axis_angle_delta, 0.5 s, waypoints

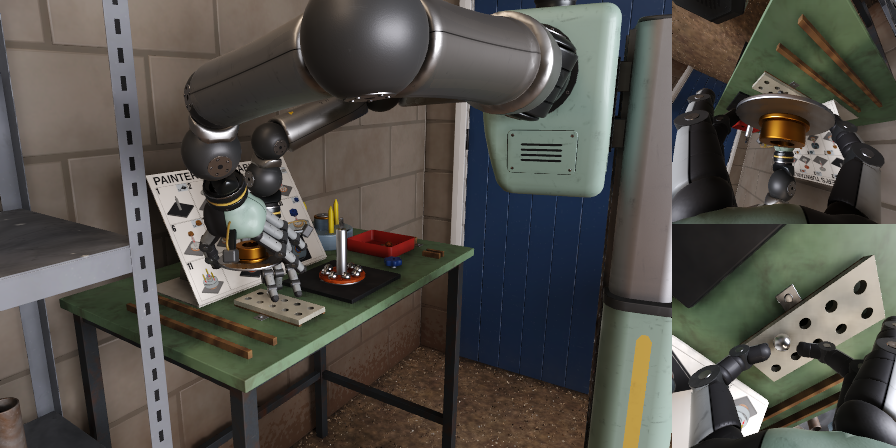R 560 99 32, -9 8 -99, -74 66 13, 27, tips 0 -24 129, 23 103 129, 0 21 130, -23 99 132. L 469 298 168, 17 -56 -81, 92 38 -7, 98, tips 0 59 145, 23 -82 144, 0 -57 147, -23 -82 144. Base. Camera -15 979 425, 42 -87 -24, -90 -43 -1

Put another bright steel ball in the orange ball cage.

right position: 0.0 0.1 -1.0; rotation: 0.87 -0.48 0.12 0.4; gripper: 2.2; thumb: 0.0 0.4 -0.1; index: 0.0 0.0 -0.1; middle: 0.0 -0.3 0.0; ring: 0.0 0.3 -0.3
left position: 0.0 0.0 0.1; rotation: -0.21 -0.96 -0.18 0.1; gripper: 8.3; thumb: 0.0 -2.3 0.0; index: 0.0 0.0 0.0; middle: 0.0 3.6 -0.3; ring: 0.0 0.0 0.0
base: 0.0 0.0 0.0
